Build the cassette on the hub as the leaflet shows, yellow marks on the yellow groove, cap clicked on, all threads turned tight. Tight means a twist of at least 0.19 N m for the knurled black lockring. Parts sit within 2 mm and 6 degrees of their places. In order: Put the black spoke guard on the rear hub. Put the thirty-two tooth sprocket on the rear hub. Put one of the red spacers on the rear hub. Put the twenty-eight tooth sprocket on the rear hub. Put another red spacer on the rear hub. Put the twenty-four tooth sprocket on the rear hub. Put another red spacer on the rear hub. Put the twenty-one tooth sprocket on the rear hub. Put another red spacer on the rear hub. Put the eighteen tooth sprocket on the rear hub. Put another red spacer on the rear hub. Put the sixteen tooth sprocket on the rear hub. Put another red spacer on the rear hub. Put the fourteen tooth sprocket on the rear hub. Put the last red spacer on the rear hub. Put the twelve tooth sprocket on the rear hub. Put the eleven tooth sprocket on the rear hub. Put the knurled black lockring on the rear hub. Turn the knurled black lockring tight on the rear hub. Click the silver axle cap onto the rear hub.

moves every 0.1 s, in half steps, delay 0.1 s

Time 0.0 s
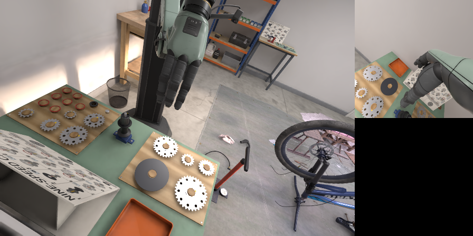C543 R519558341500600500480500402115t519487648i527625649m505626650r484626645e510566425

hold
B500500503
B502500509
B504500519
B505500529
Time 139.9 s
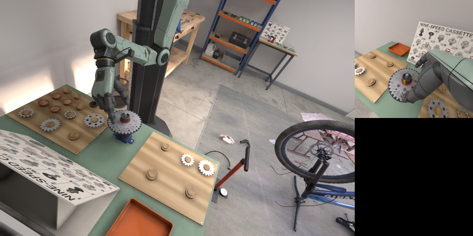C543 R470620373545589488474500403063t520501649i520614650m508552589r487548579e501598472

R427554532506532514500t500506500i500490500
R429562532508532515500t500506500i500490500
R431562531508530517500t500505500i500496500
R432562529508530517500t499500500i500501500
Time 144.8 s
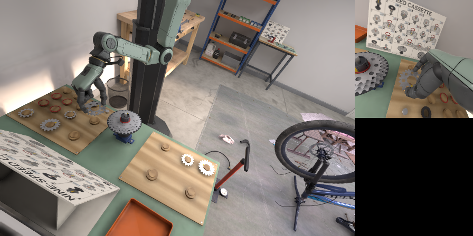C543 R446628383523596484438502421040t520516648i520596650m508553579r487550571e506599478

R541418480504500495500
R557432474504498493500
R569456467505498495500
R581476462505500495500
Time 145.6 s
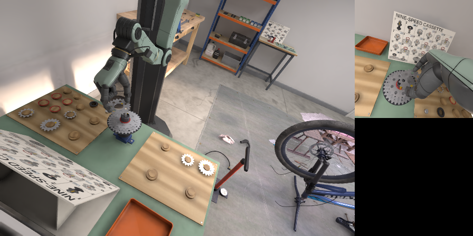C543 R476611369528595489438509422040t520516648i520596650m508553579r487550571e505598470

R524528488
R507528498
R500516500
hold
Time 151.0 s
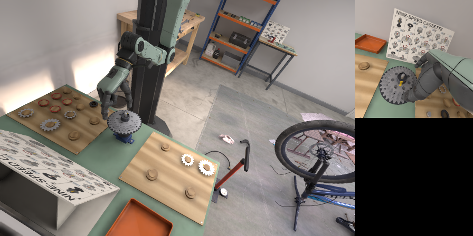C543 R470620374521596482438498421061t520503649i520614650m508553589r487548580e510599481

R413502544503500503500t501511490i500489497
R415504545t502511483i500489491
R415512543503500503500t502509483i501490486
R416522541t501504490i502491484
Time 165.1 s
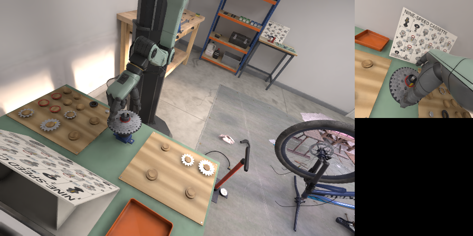C543 R480620369513598487438498421083t519487647i519625648m508552590r487549579e510599479

R527480491500490500500t500509501i500490502
R554494484501480498500t500512501i500488501
R579514478501470496500t500511500i500489500
R590524475501466496500t500511500i500490500
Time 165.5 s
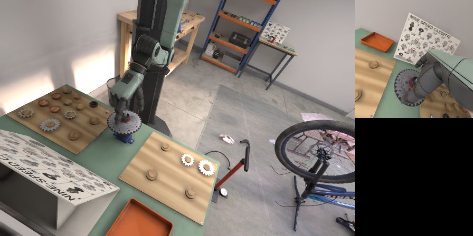C543 R487618367514598488445498416069t520496649i519615650m508552590r487549579e510599477

R592524474501466496500t500511500i500490500
R594524474501466496500t500511500i500489500
R593524472499466496500t500511500i500489500
R593524472499466496500t500505500i500496500m500500499
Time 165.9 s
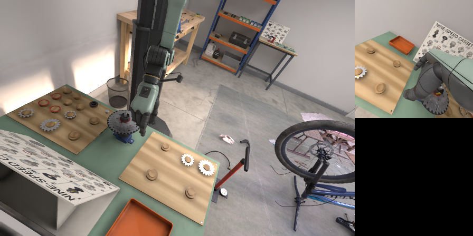C543 R507623361518598494468500405049t520510649i519602650m508552590r487549579e510599475

R592524474499466496500t501518498i502483498m500500497r500500497
R592524474500466494500t500499500i500498500m499500500r500500501
R592524474500466494500t500499500i500499500m500500501r500500501
R593524472499466496500t499494501i499507501
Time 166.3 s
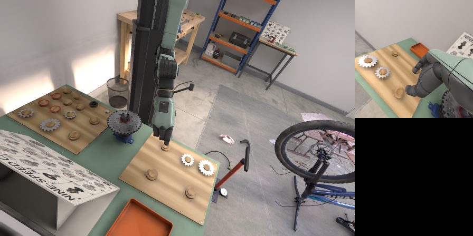C543 R528629356521598500494501400028t520523648i521588649m508552588r487549578e511598469

R595524472501468496500
R593522472499468496500
R592524474499466496500
R592524474500466494500
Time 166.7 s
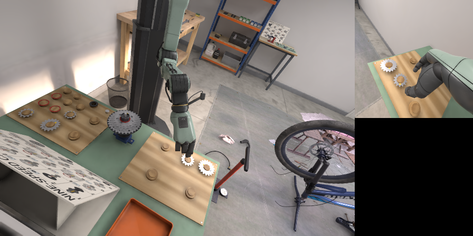C543 R549634350523597506519501402038t519517649i520594650m508552590r487549580e514596459

R593524472500466494500
R590524473499468496500
R584524476499470496500
R559528483499480496500
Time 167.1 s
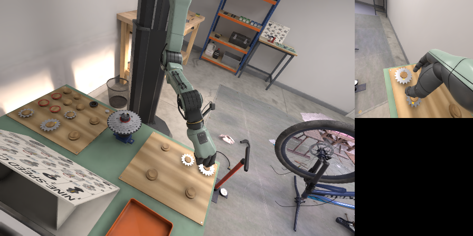C543 R572640344523596514547501412038t519517649i520594650m508552590r487549580e521590443

R532532490499490498500
R511522497
hold
R500500500500500500500
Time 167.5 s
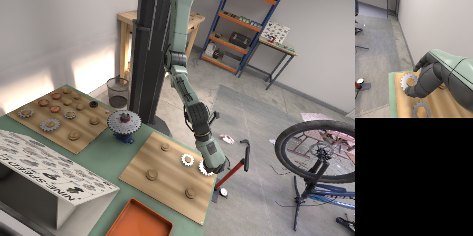C543 R578646342523596515553501415037t519517649i520594650m508552590r487549580e523588440

hold
hold
R499512498
R499524498498500499500
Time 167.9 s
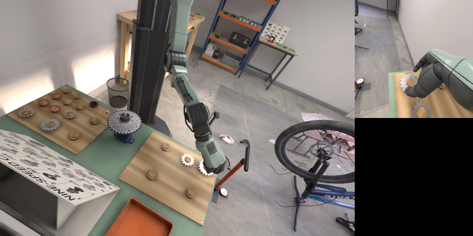C543 R578646342523596515553501415037t519517649i520594650m508552590r487549580e523588439

R499526498
R498520499
R500510500
hold
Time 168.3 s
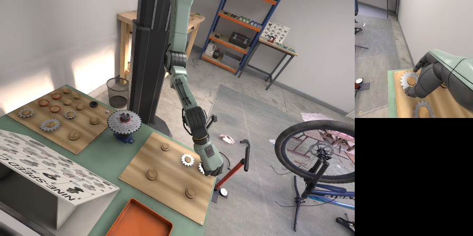C543 R578651342523596515553500415037t519517649i520594650m508552590r487549580e523588439

hold
Rt501504500i500498500
Rt501507500i500495500
Rt500507500
Rt499500500i500495500
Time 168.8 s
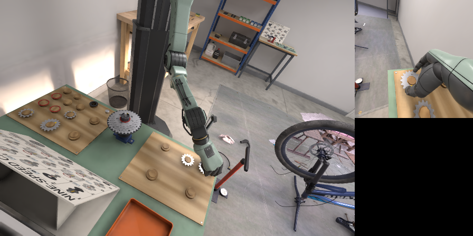C543 R578651342523596515553500415034t520520649i520593650m508552590r487549580e523588439

Rt500501500i500498500
Rt500504499i500495499m500500498r500500498
Rm500499496r500500496
hold
Rm500500496r500500496
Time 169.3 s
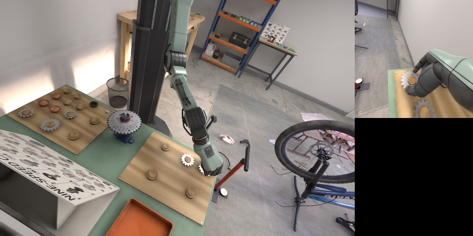C543 R578651342523596515553500415032t520521649i519591650m508552586r487549576e523588439

hold
Rm500500497r500501497
hold
hold
R500490500
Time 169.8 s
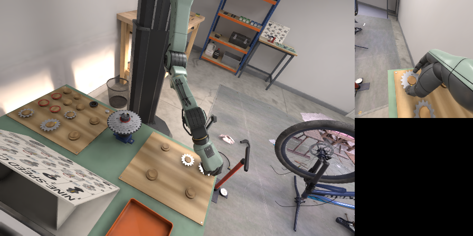C543 R578651342523596515553500415032t520521649i519591650m508552583r487549573e523588439

R500478500m500501499
R500472500
R500470500
R500482500
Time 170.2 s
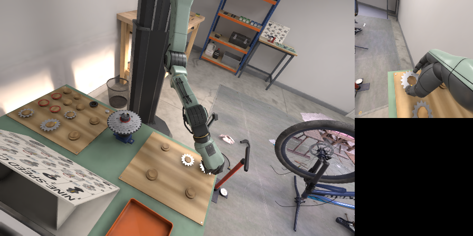C543 R578647342523596514553500415032t520521649i519591650m508553582r487550573e523588440

R500494500
hold
hold
R487482503501506498500
R469464508502512499500
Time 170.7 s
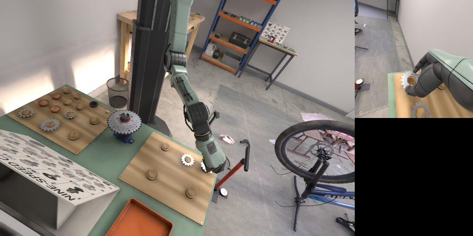C543 R578645342523596515553500415032t520521649i519591650m508553582r487550573e523588440

R446458516502518501500
R425460523502526501500
R414460524504530499500
R413460523504532499500
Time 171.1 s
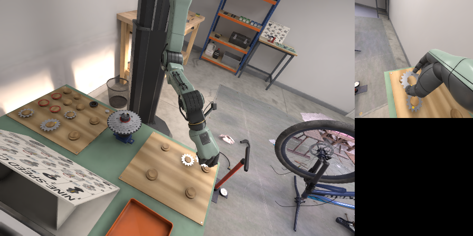C543 R564635345526596511538501407032t520521649i519591650m508553582r487550573e517593450

R413460523504532499500
R412460525504532501500
R410460525506532502500
R413460523506530500500
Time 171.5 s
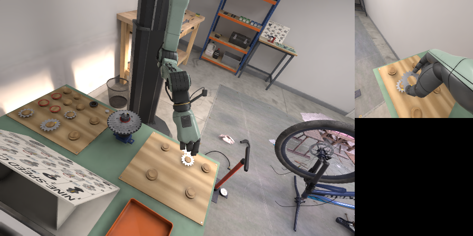C543 R545626351529595506514502401032t520521649i519591650m508553582r487550573e513596459

R413460523504530499500
R413460523504532501500
R413460523506532502500
R413460523506532502500
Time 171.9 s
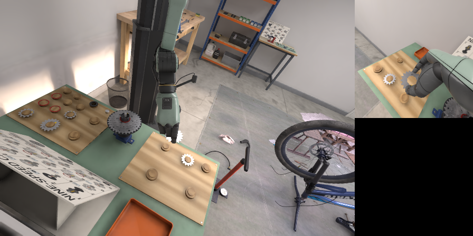C543 R526617356531595502489505401032t520521649i519591650m508553582r487550573e510597464

R410468525504532501500
R406476526504532501500
R403486527506532500500
R403494527504532499500
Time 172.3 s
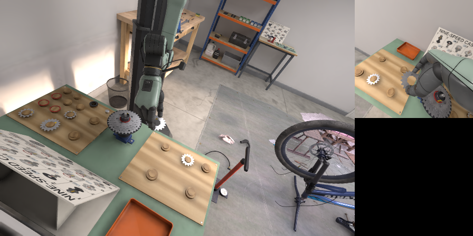C543 R505610361531595496465508407032t520521649i519591650m508553582r487550573e507597466

R404500525504532501500
R408502524504532501500
R424510520504526501500
R444522515504518501500
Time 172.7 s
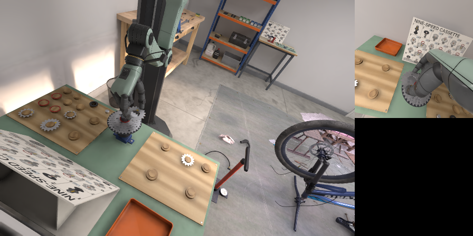C543 R487610366531595492446510416032t520521649i519591650m508553582r487550573e506598468

R469530508503510503500
R491530504501504502500
R499518502
hold
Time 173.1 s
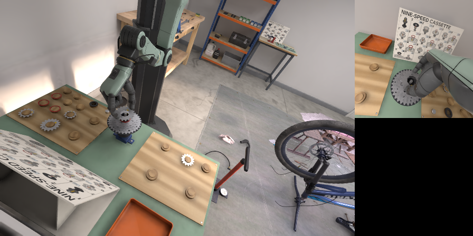C543 R479615368530595491439512422032t520521649i519591650m508553582r487550573e506598470

hold
R501502498
R502506499498500499500
R502508499
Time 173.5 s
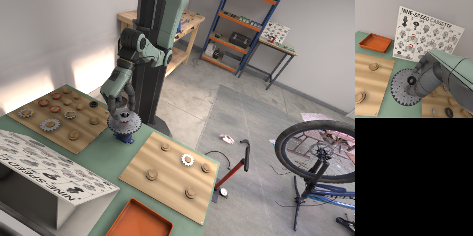C543 R479617367530595490439511421032t520521649i519591650m508553582r487550573e506598471

R502506501
R501502502
hold
R501500502
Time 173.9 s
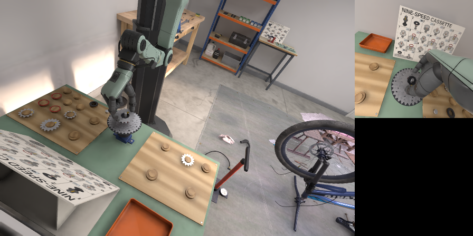C543 R480618368530595490439511421032t520521649i519591650m508553582r487550573e506598472

R503500505499500502500
R503502505495500505500
R503502503492500506500
R503502503490500507500
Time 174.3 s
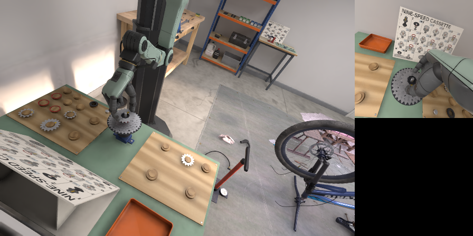C543 R480618368527595487439506421032t520521649i519591650m508553582r487550573e508599475

R503502503490500507500
hold
R500502500498500501500
hold
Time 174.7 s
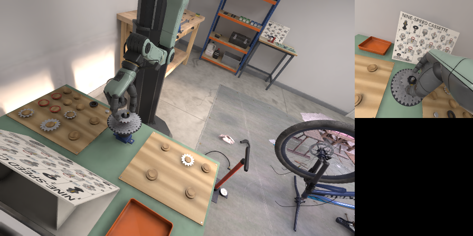C543 R480618368524596482439500421032t519521649i519591650m508553582r487550573e509599479

hold
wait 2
R500502500
R501506498
R500508500
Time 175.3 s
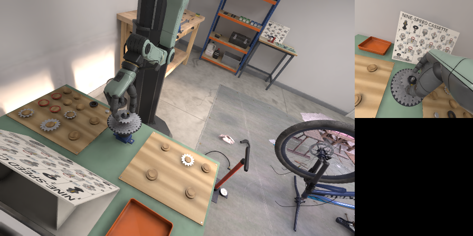C543 R480619368524596482439500421032t519521649i519591650m508553582r487550573e509599479

R500508500
R500510500
R500510500
R500508500
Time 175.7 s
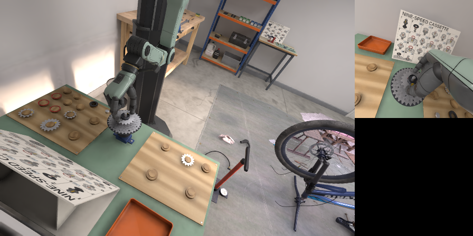C543 R480621368524596482439500421032t519521649i519591650m508553582r487550573e510599480

R500506500
R500504500
hold
hold
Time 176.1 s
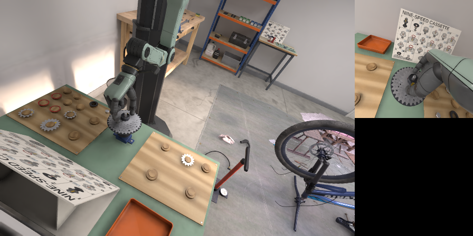C543 R480622368524596482439500421032t519521649i519591650m508553582r487550573e510599480

hold
Rt500501501i500501501
Rt500491502i500511502m500500502r500500501
Rt500476501i500527500m500500505r500499503
Rt500473499i500530498m500500507r500499506
Rt500477498i501519498m500500506r500499506
Rt500487498i501510498
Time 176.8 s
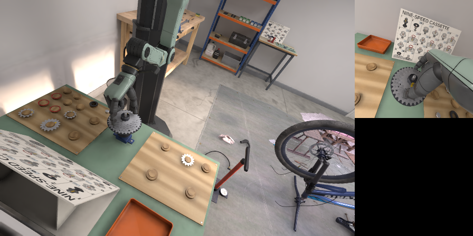C543 R480622368524596482439500421069t519498650i519619650m508552587r487549577e510599480

Rt500492498
hold
R498498501t500502501i500499501
R490486506t500507501i500495501
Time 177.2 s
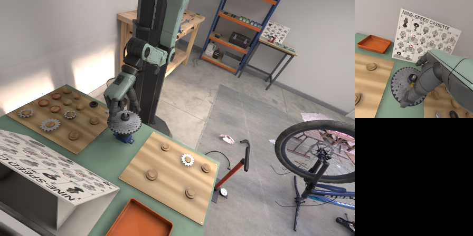C543 R480622368524596482439500421083t519487647i520625648m508553590r487548580e510599480

R476476512t500510501i500491501
R450486523501500502500t500510500i500491500
R426504535t500510500i500491499
R416518541501500502500t500510500i500491500
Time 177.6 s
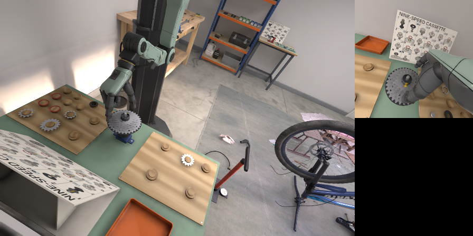C543 R474619371523596482439500421067t520497649i520615650m508553590r487548580e509599480

R413526542t500510500i500490500
R416528541501500502500t500510496i499490496
R416528541501500504500t501511489i500490490
R416530541t501511484i501490485
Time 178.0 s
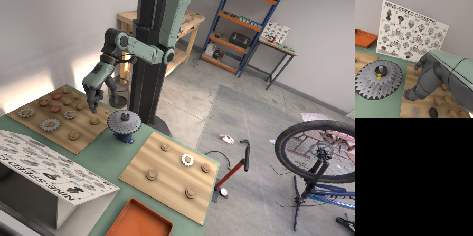C543 R455624380522596483439500421049t520510648i520602649m508553590r487548580e508599480

R414530540503502503500i502491485
R414530540503502505500t501504490i501496492
R416530541t501505495i501496496
R417530543503500503500t501507496i500499500
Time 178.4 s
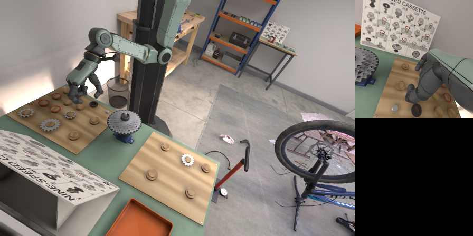C543 R436631389520597484439499421031t521521632i522590632m508553590r487548580e504599478

R415530543503500505500t501512497i501492499m500500497r500500498
R416530541t500499500i500499499m499500500r499500500
R416530541t501501500i501496498m500499500r499500500
R416528541503502503500t500495501i500502499m500500502r500500501
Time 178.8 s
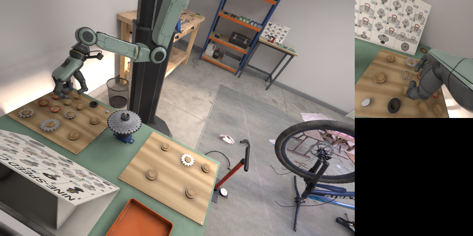C543 R415639400518597484439499421021t522529628i522585631m507552588r486548579e493597475

R416528541503500505500
R418530540
R425532537501502504500
R447534527
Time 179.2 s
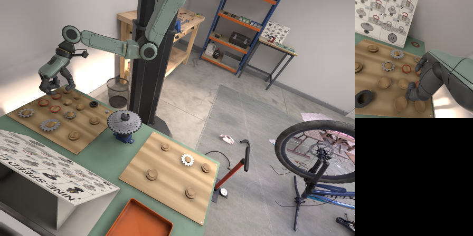C543 R396645409517597485439498421025t522526629i522586630m508553590r487548580e480594473

R471532515
R490518506501500502500
R499506502
hold
